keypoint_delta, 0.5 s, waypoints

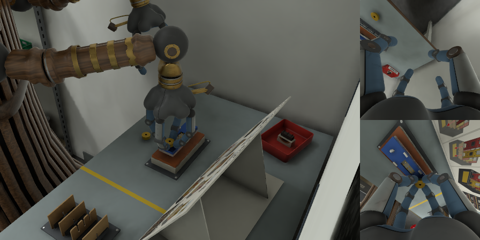R -14 599 709, 0 100 0, -41 0 -91, 22, tips 0 -20 178, 21 0 178, 0 21 178, -20 0 178. L -62 511 1037, 29 95 -10, -80 30 52, 65, tips 0 42 179, 87 0 179, 0 -42 179, -87 0 179. Base. Camera 1485, 1 60 80, 100 -2 0

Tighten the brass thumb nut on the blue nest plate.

R499500501508500471491500532t500506497i490499495m499491495r511498495 L500500500496501502503499498i500500500m500500501r500500500 B500500500
